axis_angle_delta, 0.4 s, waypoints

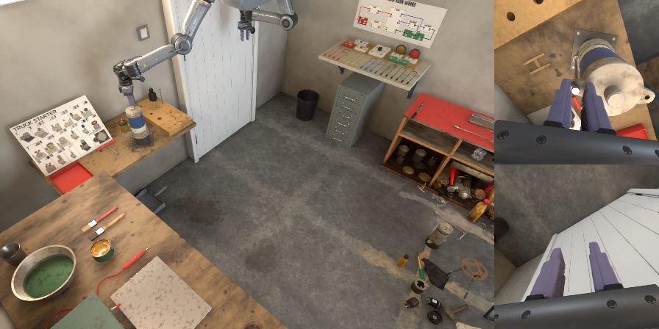R 250 -264 317, 0 0 -100, 34 94 0, 35. L 252 729 257, 0 0 -100, -81 59 0, 18. Base. Camera -1212 1425 1266, 45 -53 -72, -76 -65 1

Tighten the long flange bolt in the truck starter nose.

right position: 0.0 0.0 0.0
left position: 0.0 0.0 0.0; rotation: 0.01 0.00 1.00 42.5; gripper: 1.7
base: 0.0 0.0 0.0
